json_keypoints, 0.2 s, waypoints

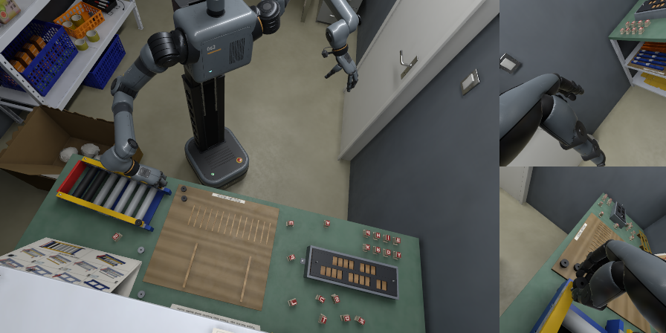R 345 -468 129, 0 1 -100, 71 71 0, 19, tips 17 29 123, 25 64 124, 6 65 124, -14 43 57. L 398 443 324, 0 0 -100, -90 -43 0, 96, tips 17 13 122, 29 -106 123, 6 -107 125, -18 -107 121. Base. Camera 855 -434 1178, -32 30 -90, 54 84 9
{"right": {"points": [345.2, -469.3, 248.6, 331.0, -482.1, 128.5, 358.4, -454.6, 128.6], "thumb": [16.8, 29.4, 123.5], "index": [25.1, 64.4, 124.4], "middle": [5.6, 65.2, 124.3], "ring": [-13.6, 43.0, 56.5]}, "left": {"points": [398.1, 442.6, 444.0, 346.2, 417.5, 323.8, 450.8, 467.5, 324.1], "thumb": [16.9, 12.7, 122.0], "index": [29.1, -106.0, 123.5], "middle": [5.6, -106.9, 124.6], "ring": [-18.0, -107.0, 121.0]}, "base": [0.0, 0.0, 0.000]}

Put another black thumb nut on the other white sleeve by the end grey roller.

{"right": {"points": [345.4, -469.2, 247.9, 335.9, -476.8, 127.9, 353.2, -459.5, 127.9], "thumb": [17.6, 37.1, 121.6], "index": [25.1, 60.9, 124.2], "middle": [5.6, 61.9, 123.5], "ring": [-13.5, 43.0, 56.4]}, "left": {"points": [398.6, 442.8, 443.4, 346.5, 417.6, 323.3, 451.2, 467.7, 323.5]}, "base": [0.0, 0.0, 0.001]}
